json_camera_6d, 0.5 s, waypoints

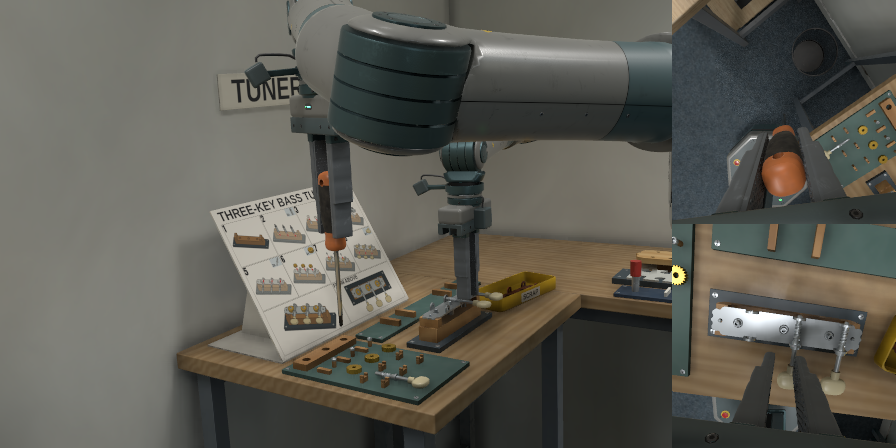R 245 124 1360, 6 98 19, 58 -19 79, 22. L -2 2 931, 7 98 19, -44 -14 89, 33. Base. Camera 475, -6 -98 -19
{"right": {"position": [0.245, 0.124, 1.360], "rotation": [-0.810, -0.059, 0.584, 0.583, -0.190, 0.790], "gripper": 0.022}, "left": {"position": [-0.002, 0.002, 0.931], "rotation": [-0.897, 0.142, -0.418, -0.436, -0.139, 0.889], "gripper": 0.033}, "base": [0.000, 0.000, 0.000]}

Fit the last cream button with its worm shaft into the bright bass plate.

{"right": {"position": [0.145, 0.167, 1.202], "rotation": [-0.810, -0.059, 0.583, 0.583, -0.191, 0.790], "gripper": 0.022}, "left": {"position": [-0.003, 0.002, 0.930], "rotation": [-0.897, 0.143, -0.417, -0.436, -0.140, 0.889], "gripper": 0.023}, "base": [0.000, 0.000, 0.000]}
